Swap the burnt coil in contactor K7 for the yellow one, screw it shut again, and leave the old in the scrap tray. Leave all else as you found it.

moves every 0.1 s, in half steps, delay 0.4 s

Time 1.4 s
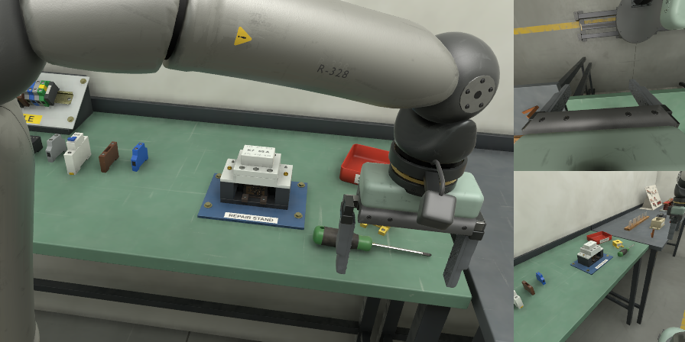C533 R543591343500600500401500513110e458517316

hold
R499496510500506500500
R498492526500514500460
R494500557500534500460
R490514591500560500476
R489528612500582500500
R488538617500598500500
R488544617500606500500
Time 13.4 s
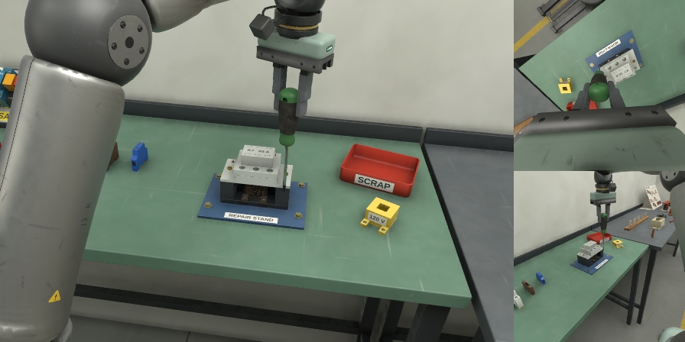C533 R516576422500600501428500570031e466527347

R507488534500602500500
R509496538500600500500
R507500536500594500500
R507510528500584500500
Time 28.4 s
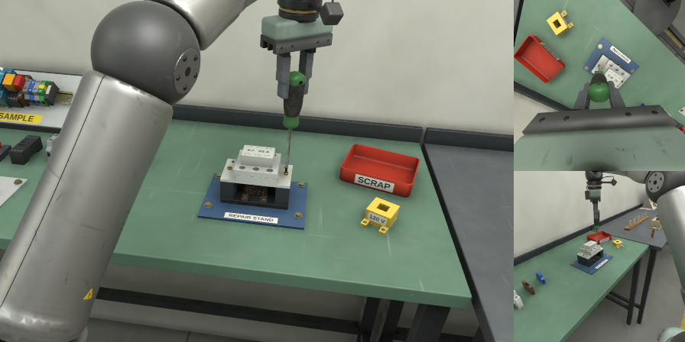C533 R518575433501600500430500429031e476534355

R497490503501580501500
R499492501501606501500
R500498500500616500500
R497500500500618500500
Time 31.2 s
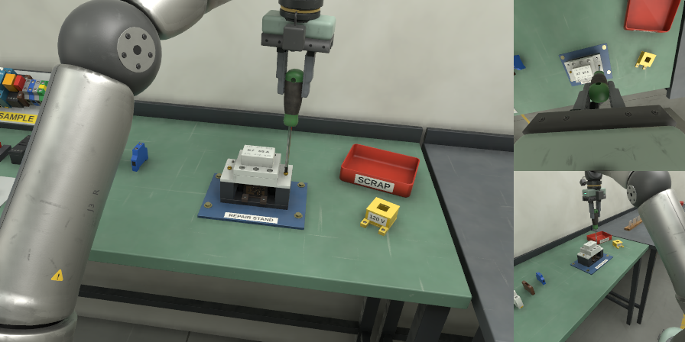C533 R518575434500600500596500474031e465536364

R501506501500410500500
R501506501500390500500
R501506501500382500500
R499506501499380499500
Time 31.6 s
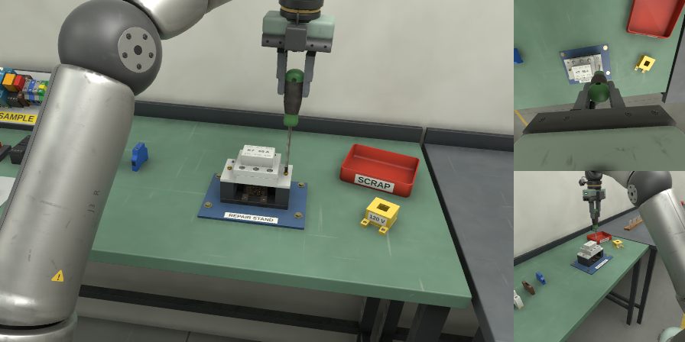C533 R518575434500600500600500494031e465536363

R499506501500380497500
R501506501500380500500
R503506500500380500500
R501506501501378499500
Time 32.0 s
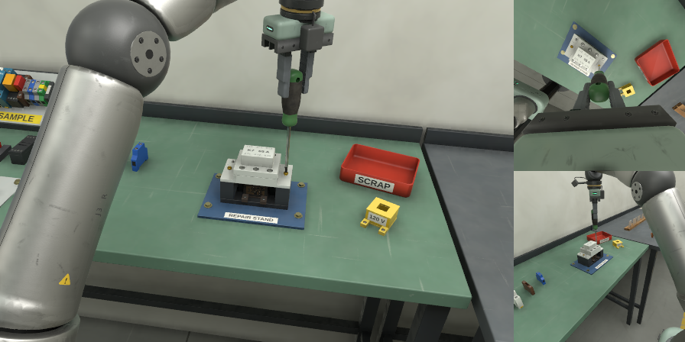C533 R518575434500600500570500571031e468535362

R500506500501378499500
R501506501500380500500
R501506501501380499500
R503506500503378500500
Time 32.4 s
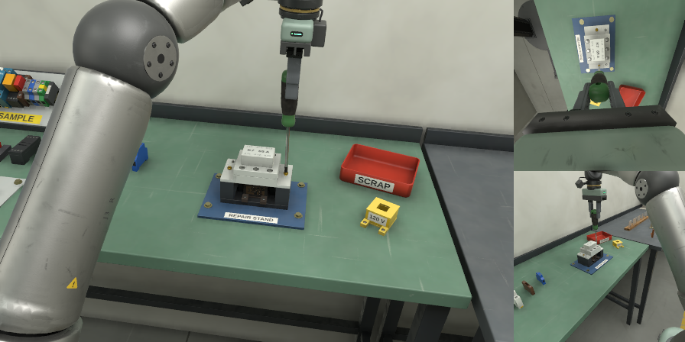C533 R517575434500600500488500599031e470535359

R503506500501378501500
R503506503501380501500
R501506501503380500500
R501506501503378500500
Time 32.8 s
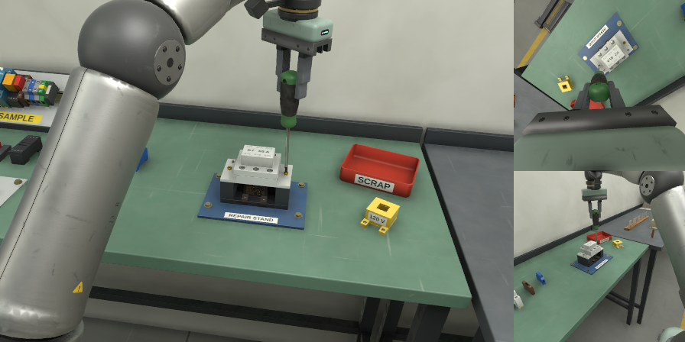C533 R517575433500600500415500553031e472534357

R500506503501378501500
R502506504501380501500
R501506501501378501500
R501506501501392501500
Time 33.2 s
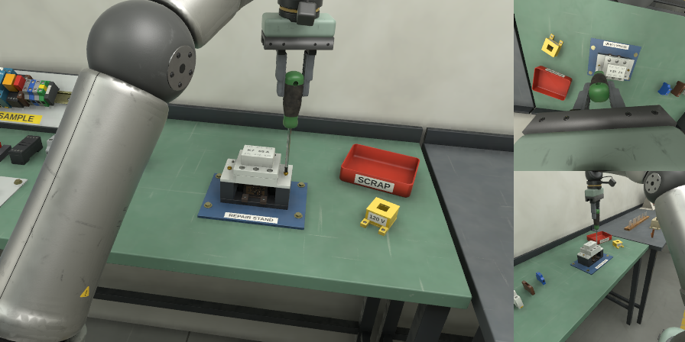C533 R518575433500600500406500466031e475534356

R500498503501458501500
R499492501501530501500
R497490503501580501500
R497492503501606501500
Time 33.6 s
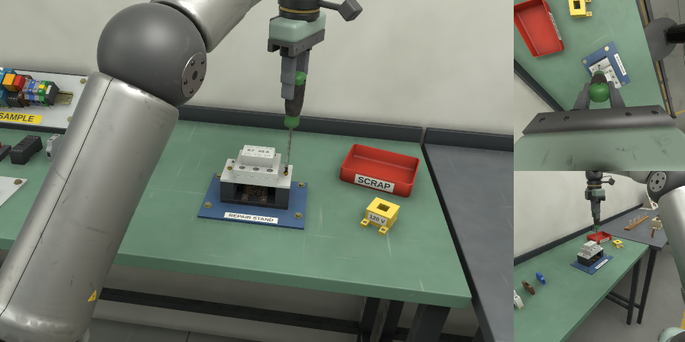C533 R518575433501600500464500407031e478535354

R500498500500616500500
R499500499500616500500e493500505
R499500501500618500500
R500502503499618501500
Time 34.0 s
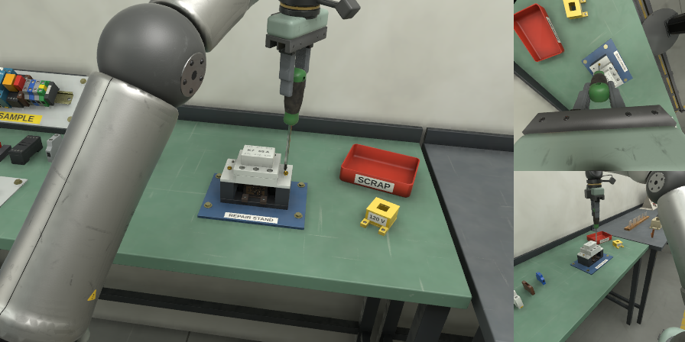C533 R518574434500600500424500435031e476535356

R499500501500618500500
R500498500500618500500
R500498500500618500500
R500500503500618500500
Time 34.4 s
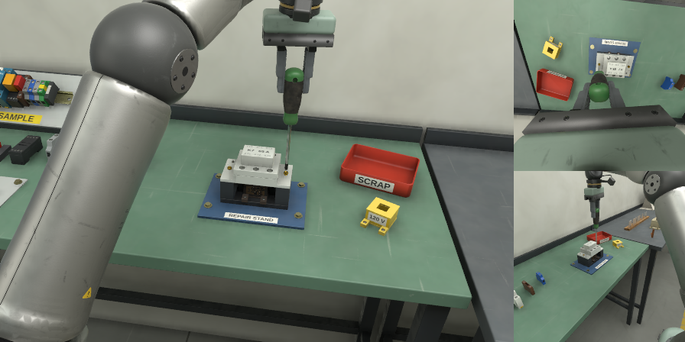C533 R518574434500600500402500518031e474535357

R500500503500618500500
R501500501500618500500
R503500500500618500500
R500498500500618500500
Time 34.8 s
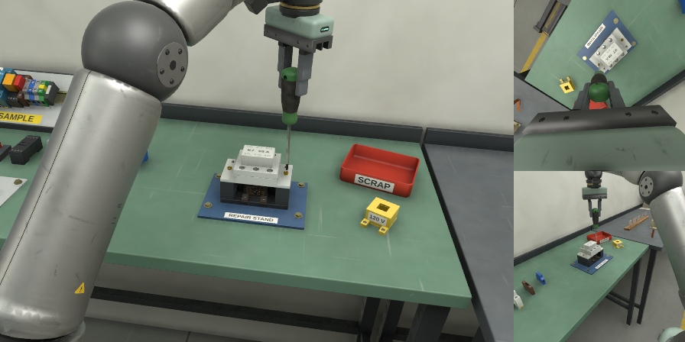C533 R518574434500600500453500588031e471535359

R503500500500620500500
R503500500500618500500
R501500499500618500500
R500500500500618500500
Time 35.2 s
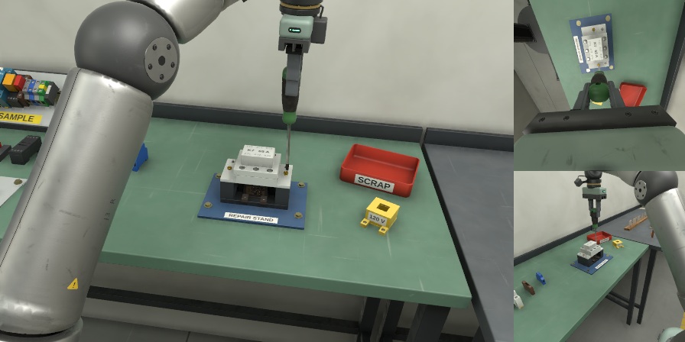C533 R518574434500600500540500592031e469536361

R500500500500618500500
R501502499500610500500
R501508499500570500500
R500514500
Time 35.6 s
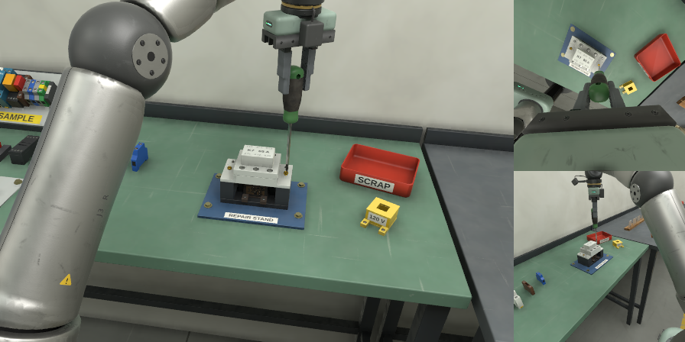C533 R518574434500600500596500526031e467537363

R500510500
hold
R500506500500500500500
hold
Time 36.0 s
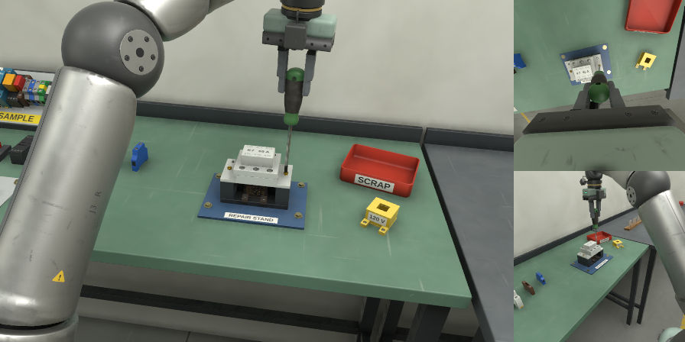C533 R519575434500600500596500474031e465537364

hold
R501506501499470501500
R501506501499440501500
R501506501500412500500
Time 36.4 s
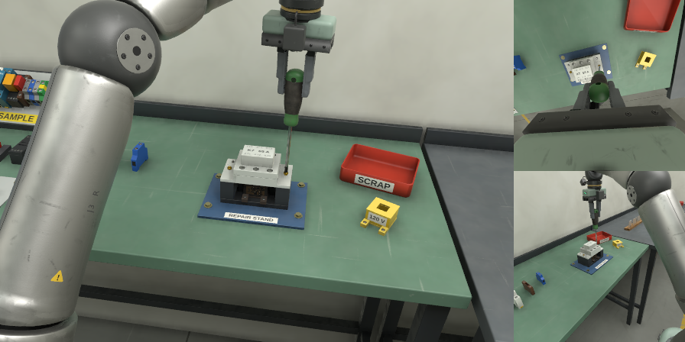C533 R518575434500600501596500473031e464536364

R500506500500390500500
R500506500500382500500
R500506503499380499500
R500506503499380499500
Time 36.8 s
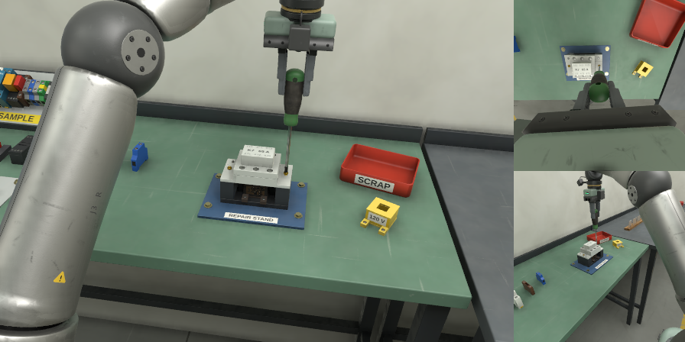C533 R518575434500600500599500513031e466536363

R501506501500378500500
R501506499501378499500
R500506500501378499500
R501506501501380499500
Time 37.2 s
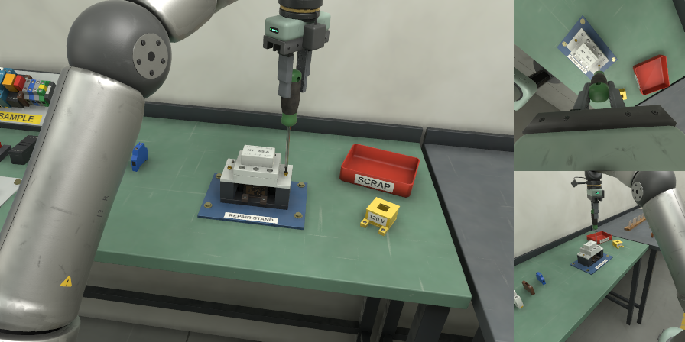C533 R518575434500600499553501585031e468536362

R501506501500380500500
R501506501501380499500
R501506501503378500500
R501506501501378501500
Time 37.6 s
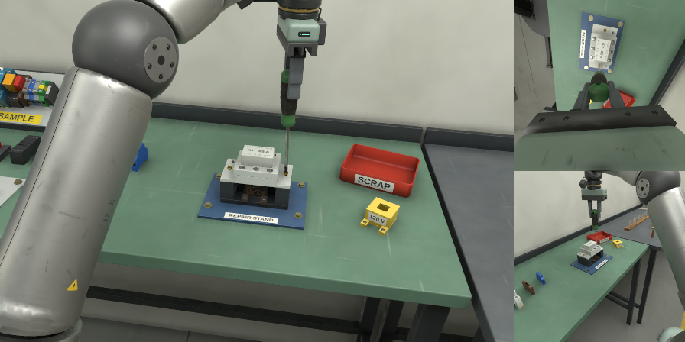C533 R517575434500600499466500594031e470535359

R501506501501380501500e519496485
R501506501503380500500
R501506501501378501500
R503506503501378501500
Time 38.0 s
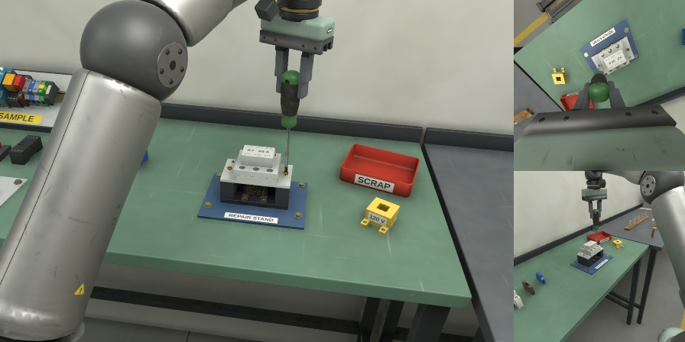C533 R518575433500600499405500532031e473535357

R501506501501380501500
R501506501501380501500
R500504503501392501500
R500498503500456503500
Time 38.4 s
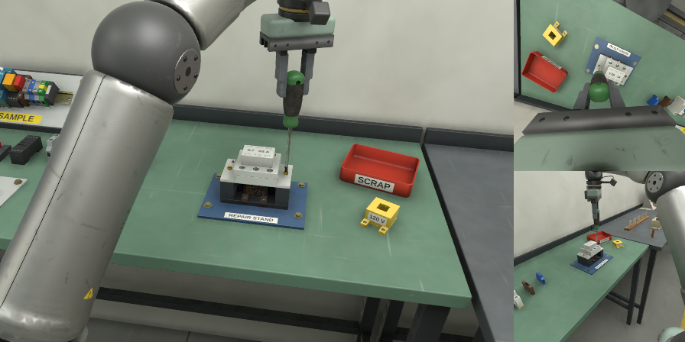C533 R518575433501600499416500446031e476535355

R499492501501530501500
R497490503501580501500
R497492500501606501500
R500498500500616500500
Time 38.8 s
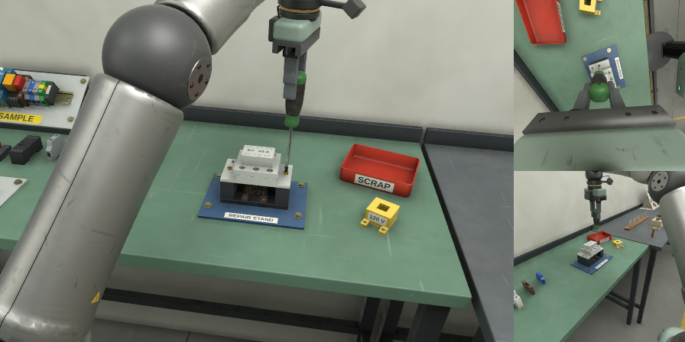C533 R518575433500600500465500406031e479535354

R499500501500618500500
R499500501500618500500
R499500501500618500500
R499498501500618500500
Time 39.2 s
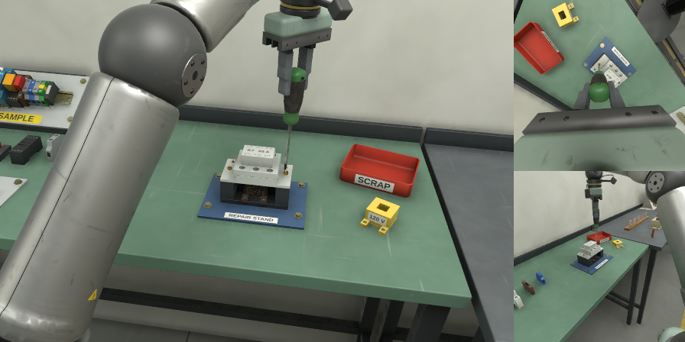C533 R518574434500600500412500453031e476535356

R500500503500618500500
R501502501499618501500
R500500500500618500500
R501500501500618500500
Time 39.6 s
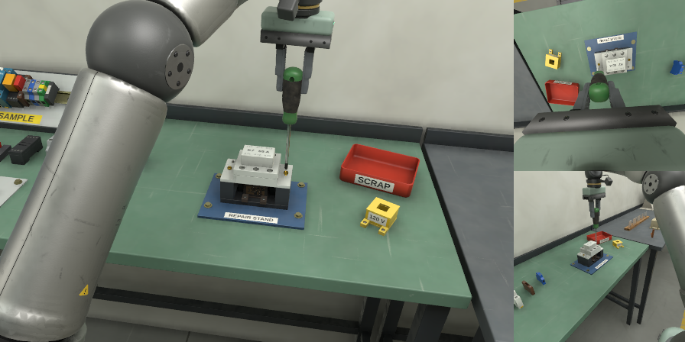C533 R518574434500600500408500540031e473535357

R501498501500618500500
R503500500500618500500
R500500500500618500500
R500500500500618500500
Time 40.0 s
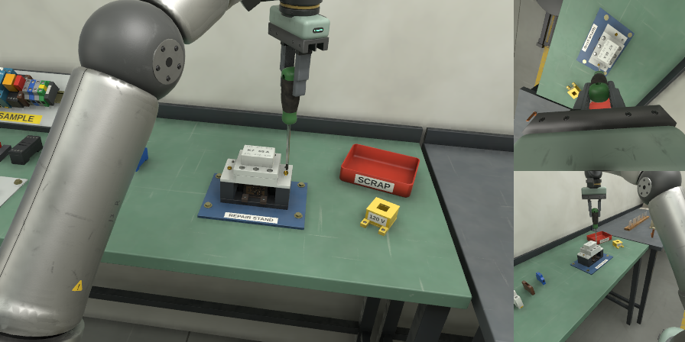C533 R518574434500600500474500596031e471535360

R503500500500618500500
R501498499500618500500
R501500499500618500500
R500500500500618500500
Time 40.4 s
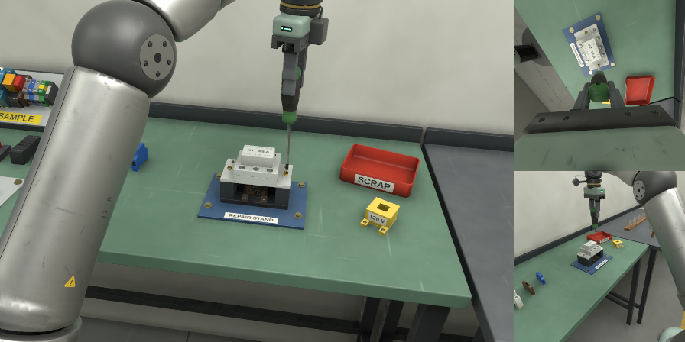C533 R518574434500600500559500581031e468536362

R501502499500610500500
R501508499499570499500
R500514500
R500510500
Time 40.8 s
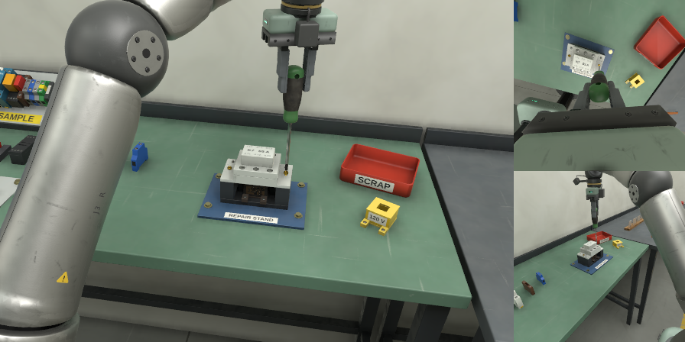C533 R518574434500600500600500504031e466536364

R501506499500500500500
hold
hold
R501506501500472500500
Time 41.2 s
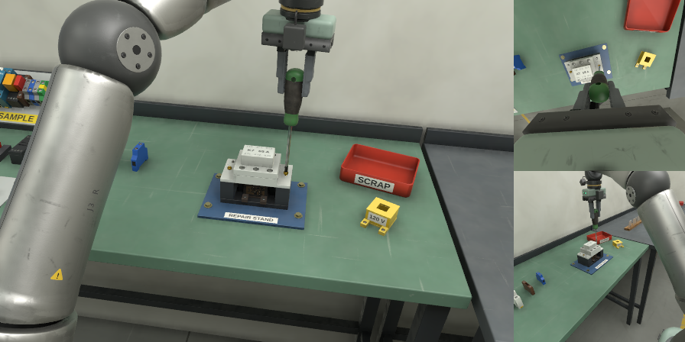C533 R518575434500600500596500474031e464536364

R501506501500440500500
R501506501500410500500e515498489
R500506503500390500500
R499506501500382500500
R499506501500380500500
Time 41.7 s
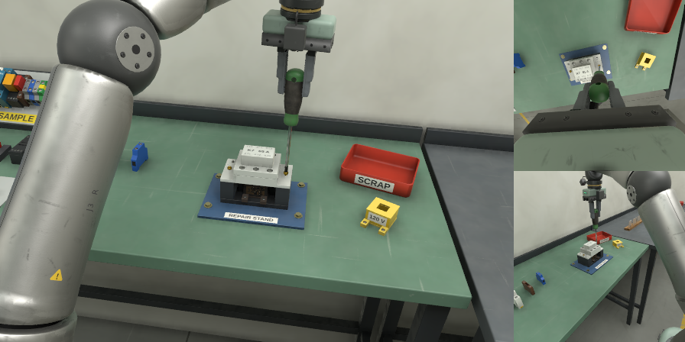C533 R518575434500600500599500487031e465536363

R500506500500380500500
R501506501500380500500
R501506501501380499500
R500506500501378499500
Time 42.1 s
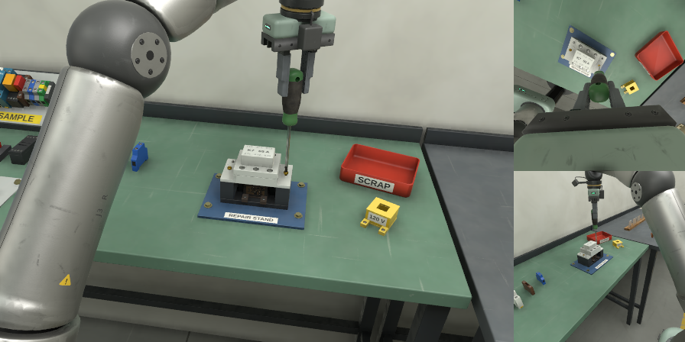C533 R518575434500600500578500563031e468536361

R501506501501378499500
R501506501501380499500
R501506501501380499500
R501506501501378499500
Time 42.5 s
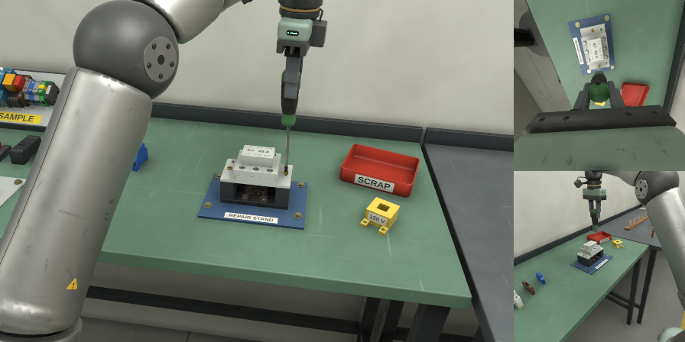C533 R518575434500600500500500600031e470535359

R501506501501378501500
R501506501501380501500
R501506501503380500500
R501506501501380501500
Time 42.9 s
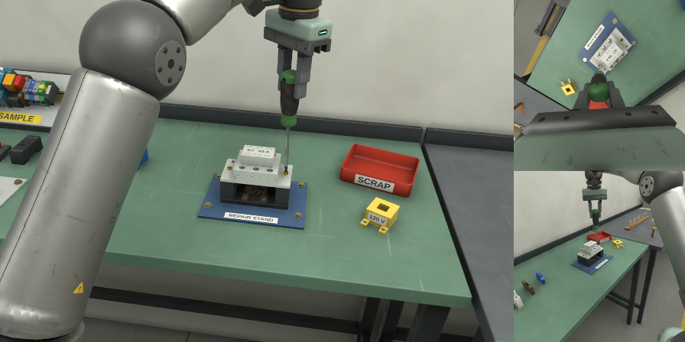C533 R517575433500600499422500562031e473535357

R503506503501378501500
R501506501501378501500
R500506503501380501500
R500504503500392500500
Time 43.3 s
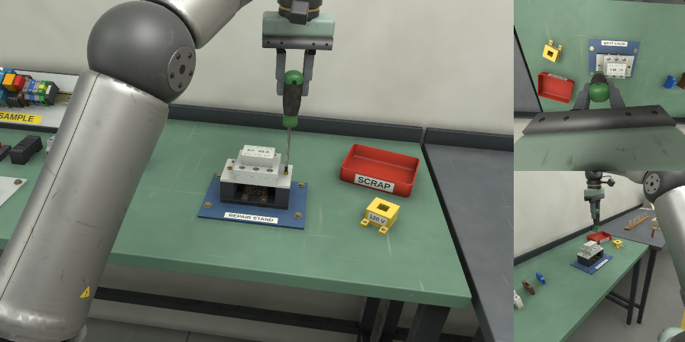C533 R518575433500600500403500478031e475535356

R500498503501456501500
R500492500501530501500
R499490501501580501500
R499494501500606500500
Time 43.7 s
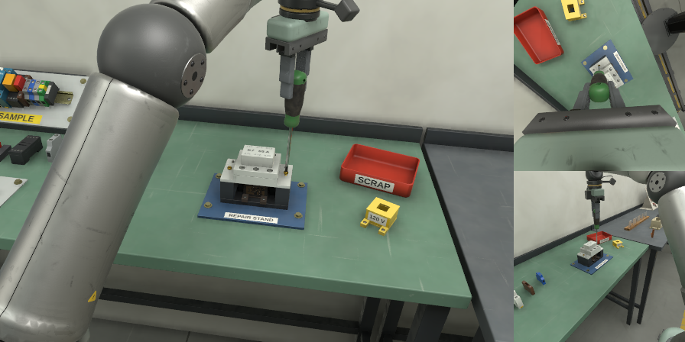C533 R518575433501600500456500410031e478535354

R499498501500616500500
R497498500500618500500
R497498500500618500500e493498502
R499500501500618500500
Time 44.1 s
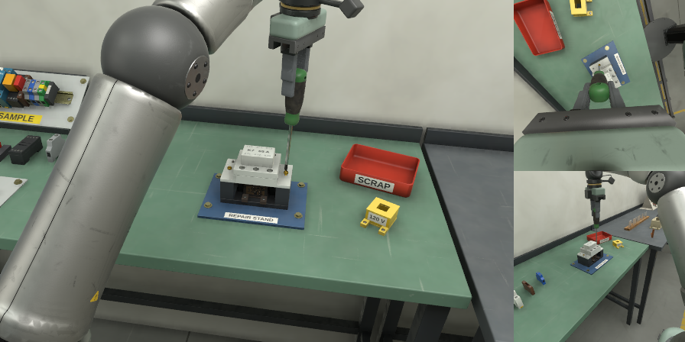C533 R518574434500600500432500427031e477535356

R501502501500618500500
R500500503500618500500
R500498503500618500500
R500500503500618500500
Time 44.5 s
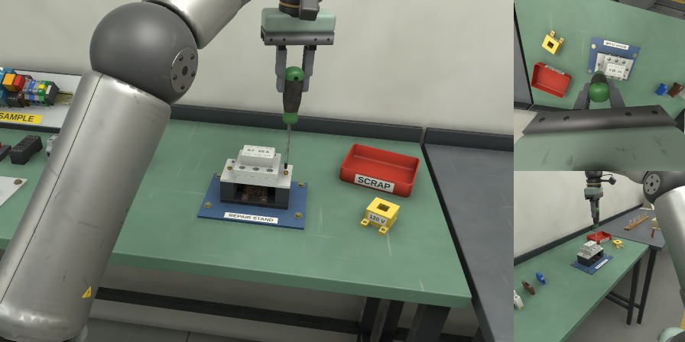C533 R518573434500600500400500507031e474535357

R500500500500618500500
R500500500500618500500
R501500501500618500500
R503500500500618500500
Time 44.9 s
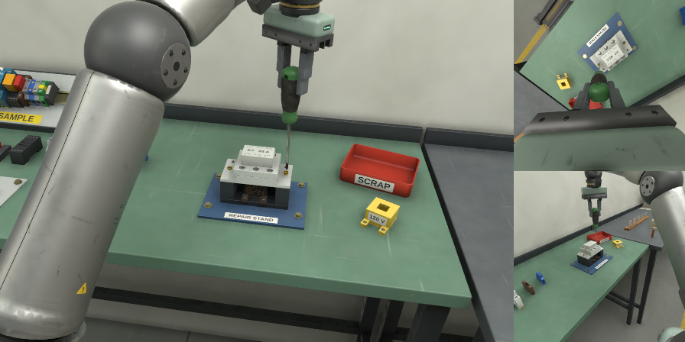C533 R518574434500600500443500582031e472535359

R503500500500618500500
R501500499500618500500
R501500501500620500500
R500500500501618499500
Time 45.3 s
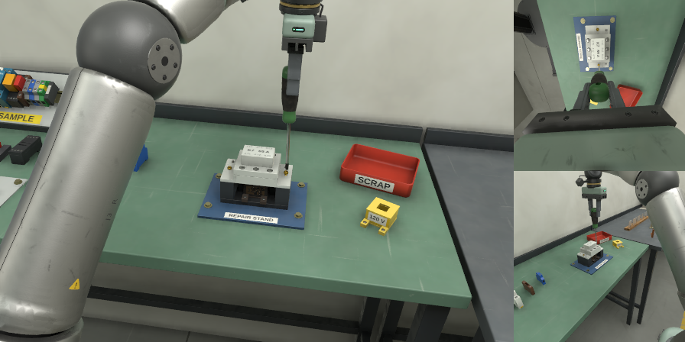C533 R518574434500600500529500596031e469536361

R501500499500618500500
R501500499500610500500
R501508499500568500500
R499514499500524500500
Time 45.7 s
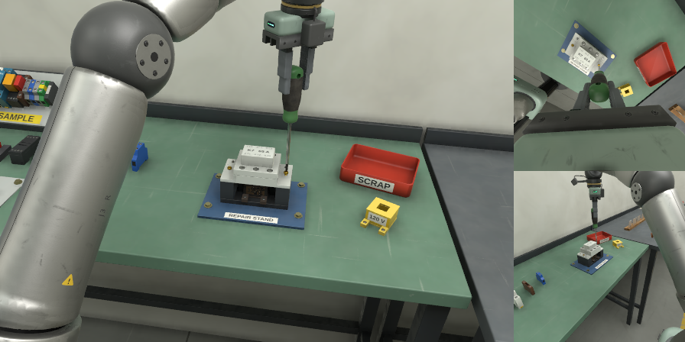C533 R518574434500600500593500537031e467536363

R500510500
hold
hold
hold
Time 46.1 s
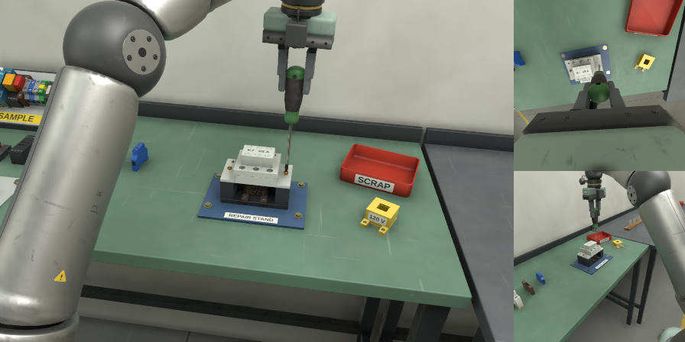C533 R519575434500600500597500474031e465536363

R500506500500484500500
R500506500500464500500
R500506503500428500500
R500506503499396499500
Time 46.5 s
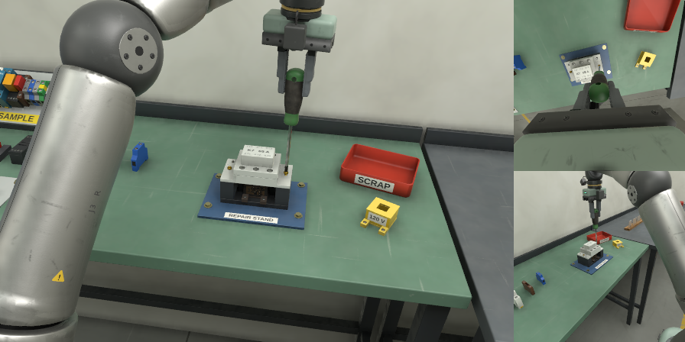C533 R519575434500600500596500474031e465536364

R500506503500384500500
R500506500500380500500
R501506501500380500500
R501506501500380500500
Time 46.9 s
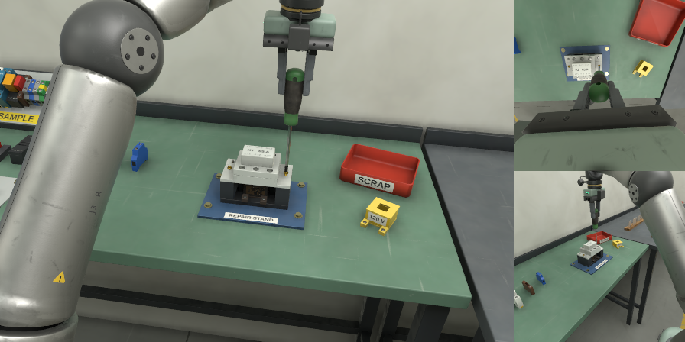C533 R518575434500600500599500512031e466536363

R501506501500380500500
R500506500501380499500
R500506500501380499500
R501506501501380499500
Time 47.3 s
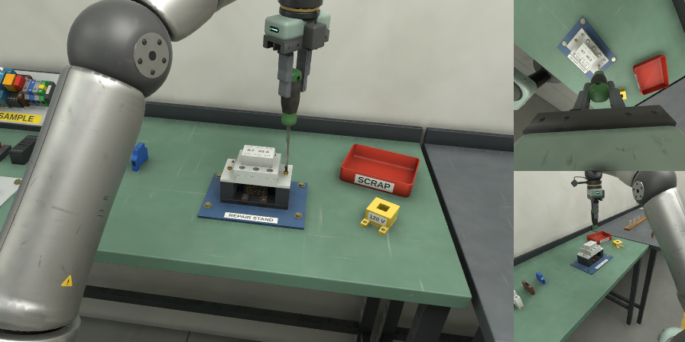C533 R518575434500600500553500585031e469536361

R501506501501380499500
R501506501501380499500
R501506501503380500500
R501506501501378501500
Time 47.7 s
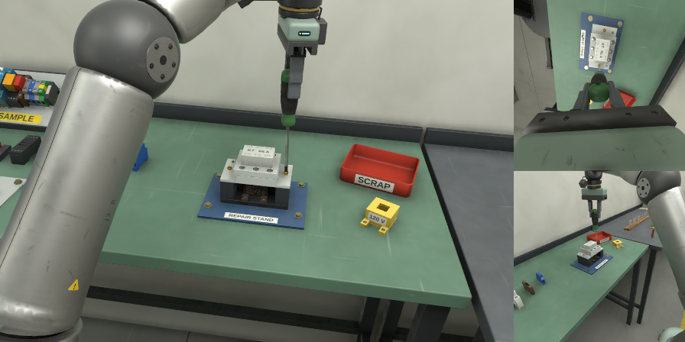C533 R518575434500600500468500595031e471535359

R501506501501378501500
R501506501501380501500
R501506501501380501500e521500486
R501506501501380501500
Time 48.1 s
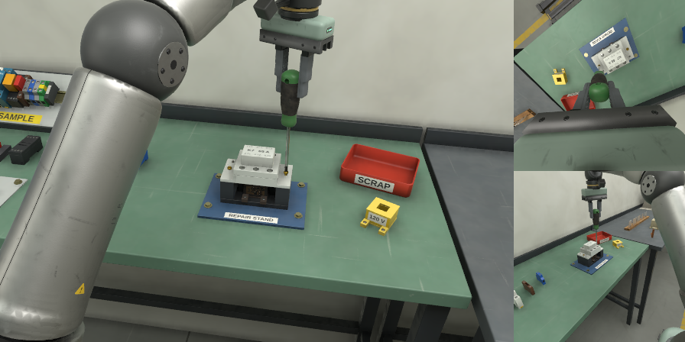C533 R518575433500600499406500534031e473535357

R503506503501380501500
R503506503501380501500
R501506501501378501500
R501506501501378501500
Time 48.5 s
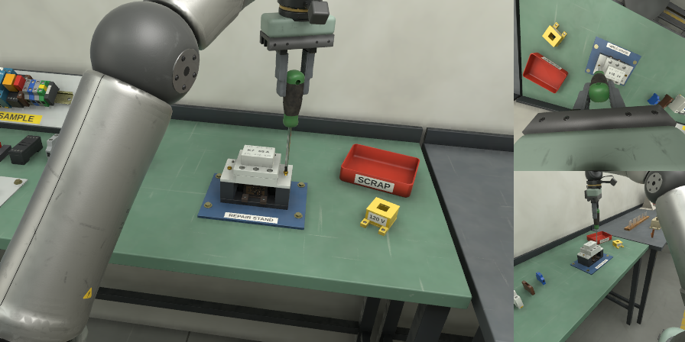C533 R518575433501600499414500448031e477535355

R500506503500380500500
R502504504499388501500
R501494501499422501500
R503482500501460501500
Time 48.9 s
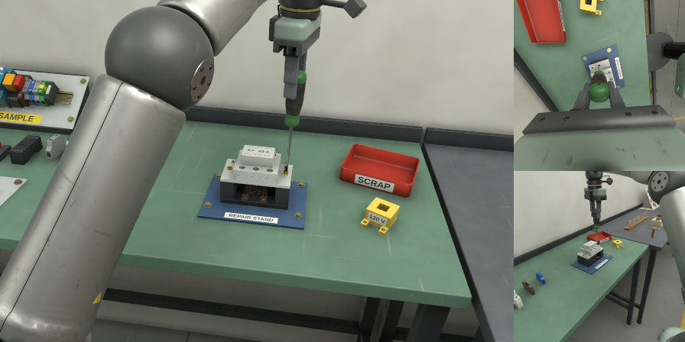C533 R518575433501600500487500401031e480535353

R500482500501484501500
R500492500
hold
hold
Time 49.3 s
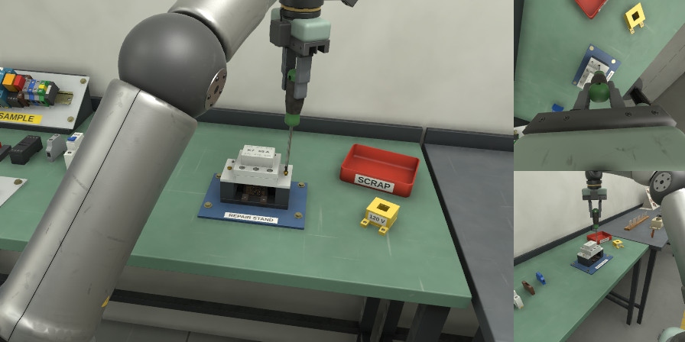C533 R519574434500600500552500415031e482537354

R500488500500516500500
R497474500500536500500
R492464500500564500500
R486460503500588500500
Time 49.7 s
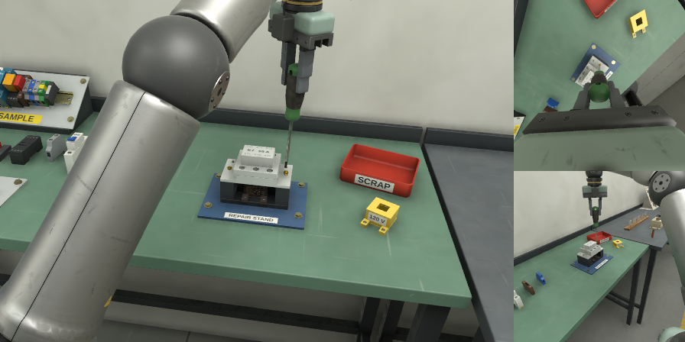C533 R518572434500600500555500417031e482537354

R480464504499600499500
R476472502499606499500
R473478503500606500500
R472480504500606500500
